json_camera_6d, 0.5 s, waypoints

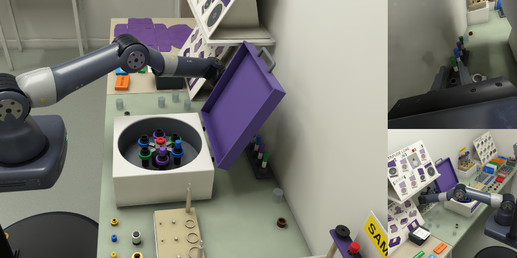R 172 -44 1197, 48 78 -41, -84 28 -46, 28. Base. Camera 792, 6 -79 -61
{"arm": {"position": [0.172, -0.044, 1.197], "rotation": [0.237, -0.566, -0.789, -0.845, 0.281, -0.455], "gripper": 0.028}, "base": [0.000, 0.000, 0.000]}

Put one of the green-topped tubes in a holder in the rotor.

{"arm": {"position": [0.200, -0.003, 1.174], "rotation": [0.230, -0.566, -0.791, -0.842, 0.292, -0.453], "gripper": 0.028}, "base": [0.000, 0.000, 0.000]}
